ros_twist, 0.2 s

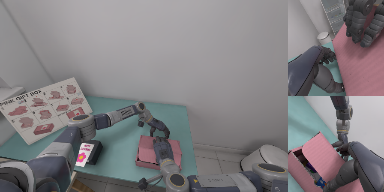R 364 -15 859, 33 1 -94, 88 35 32, 96, tips 15 -12 123, 21 106 124, 4 106 125, -12 107 122, -28 104 102. L 487 -18 780, -30 -14 -94, -7 99 -13, 70, tips 14 -4 124, 21 -89 125, 4 -89 125, -12 -90 122, -27 -90 109. Base. Camera 117 14 1447, 74 13 -66, 17 -99 0

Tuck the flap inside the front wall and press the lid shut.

right_twist: {linear: {x: 0.001, y: 0.002, z: -0.001}, angular: {x: 0.00, y: 0.00, z: 0.00}}
right_gripper: {position: 0.085}
right_thumb: {thumb_x: -0.001, thumb_y: 0.005, thumb_z: 0.001}
right_index: {index_x: 0.000, index_y: 0.000, index_z: 0.000}
right_middle: {middle_x: 0.000, middle_y: 0.000, middle_z: 0.000}
right_ring: {ring_x: 0.000, ring_y: 0.000, ring_z: 0.000}
right_little: {little_x: 0.000, little_y: 0.000, little_z: 0.000}
left_twist: {linear: {x: 0.000, y: 0.000, z: 0.000}, angular: {x: 0.00, y: 0.00, z: 0.00}}
left_gripper: {position: 0.071}
left_thumb: {thumb_x: 0.000, thumb_y: 0.000, thumb_z: 0.000}
left_index: {index_x: 0.000, index_y: 0.000, index_z: 0.000}
left_middle: {middle_x: 0.000, middle_y: 0.000, middle_z: 0.000}
left_ring: {ring_x: 0.000, ring_y: 0.000, ring_z: 0.000}
left_little: {little_x: 0.000, little_y: 0.000, little_z: 0.000}
cmd_vel: {linear: {x: 0.000, y: 0.000}, angular: {z: 0.00}}
